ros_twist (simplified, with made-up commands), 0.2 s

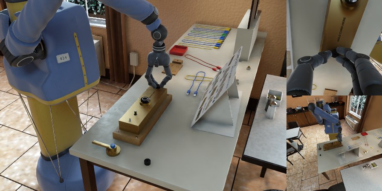R 588 201 110, 0 -1 -100, -88 -47 0, 12, tips 0 -19 176, 15 16 177, -15 16 178. Base. Camera 1390 -781 816, -58 63 -52, 74 67 -1

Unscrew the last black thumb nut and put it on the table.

twist: {linear: {x: -0.003, y: 0.003, z: 0.000}, angular: {x: 0.01, y: 0.01, z: 1.88}}
gripper: {position: 0.000}
thumb: {thumb_x: 0.000, thumb_y: 0.000, thumb_z: 0.000}
index: {index_x: 0.000, index_y: 0.000, index_z: 0.000}
middle: {middle_x: 0.000, middle_y: 0.000, middle_z: 0.000}
cmd_vel: {linear: {x: 0.000, y: 0.000}, angular: {z: 0.00}}
